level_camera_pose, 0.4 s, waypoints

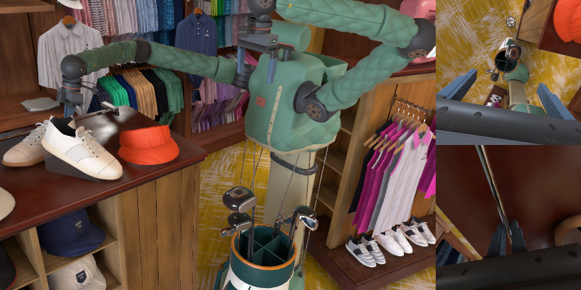R -529 599 1297, -15 96 -22, 67 -7 -74, 11. L 126 318 1092, 0 100 0, -67 0 75, 110. Camera 1996, 2 46 89, 100 -5 0
R368650574485596478567493426011 L532579523500600500433500575110

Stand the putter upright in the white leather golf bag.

R366638577514582445556447436000 L531579524500600500433500575110
